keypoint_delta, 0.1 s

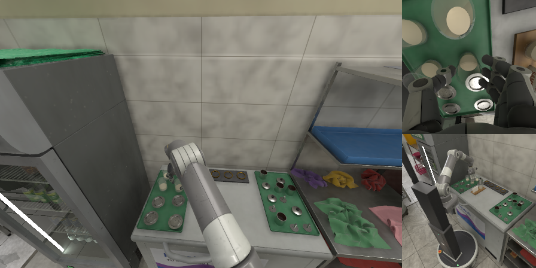R -154 820 680, 2 100 -1, 95 -2 -33, 55, tips 0 -41 176, 30 35 178, 0 37 178, -30 35 178. Base. Camera 901, 0 53 84, 100 0 0

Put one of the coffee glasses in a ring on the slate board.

R501500500495500502504500499t500498500i500495500m500499500r500495500 B500500500
